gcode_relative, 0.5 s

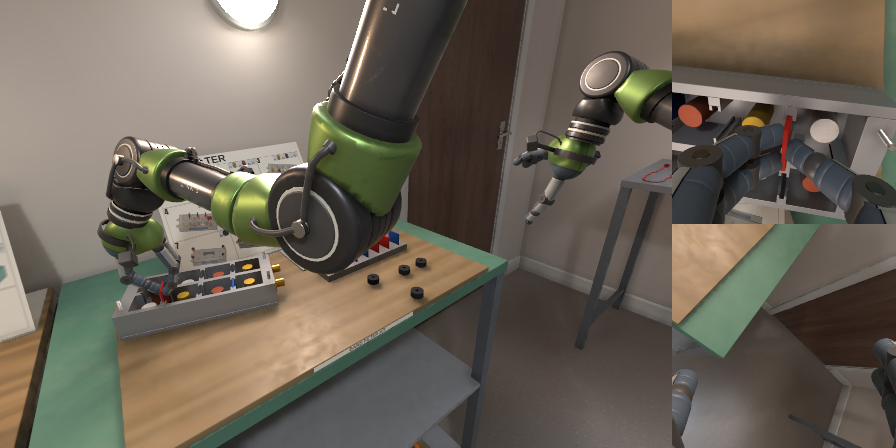R 394 -221 186, 67 -7 -74, 62 -48 62, 126, tips 0 -75 146, 12 74 147, -12 74 147. L 531 531 88, 14 -13 -98, 11 99 -12, 0, tips 0 9 144, 12 -7 146, -12 -6 146. Base. Camera -70 411 404, 86 -34 -38, -39 -92 -6

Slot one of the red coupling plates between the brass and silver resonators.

T2 G91 G1 X-0.6 Y0.2 Z-6.8
